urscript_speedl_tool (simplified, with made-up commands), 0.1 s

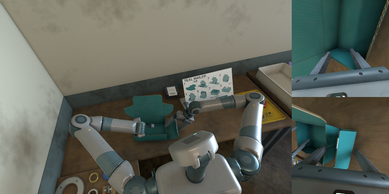R 90 1049 697, -56 83 0, 83 56 0, 110. L -175 1029 709, -17 79 58, 22 61 -76, 77. Base. Camera 1101, -8 71 70, 99 11 0

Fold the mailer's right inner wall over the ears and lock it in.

right: speedl(in_tool([0.007, -0.092, -0.046, 0.05, 0.02, 0.02]), a=5)
right: rq_move(35)
left: speedl(in_tool([0.000, 0.000, 0.000, 0.00, 0.00, 0.00]), a=5)
left: rq_move(105)
set_base([0.000, 0.000, 0.00])
